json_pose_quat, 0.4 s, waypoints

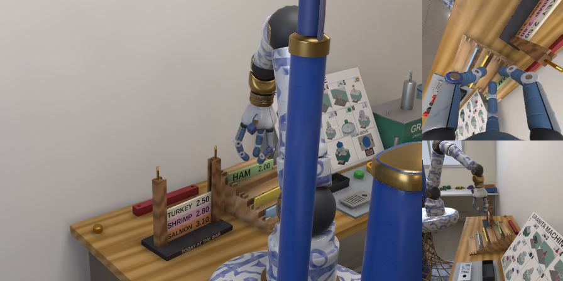R 439 -203 208, 9 2 -100, 99 12 10, 26, tips 0 -21 147, 18 10 146, -18 10 146. Base. Camera -671 797 865, 73 -56 -38, -61 -79 1
{"arm": {"position": [0.439, -0.203, 0.208], "rotation": [0.030, 0.664, 0.746, 0.037], "gripper": 0.026, "thumb": [0.000, -0.021, 0.147], "index": [0.018, 0.010, 0.146], "middle": [-0.018, 0.010, 0.146]}, "base": [0.000, 0.000, 0.000]}

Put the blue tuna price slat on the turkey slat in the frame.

{"arm": {"position": [0.409, -0.297, 0.091], "rotation": [0.052, 0.662, 0.745, 0.060], "thumb": [0.000, -0.020, 0.147], "index": [0.018, 0.011, 0.146]}}
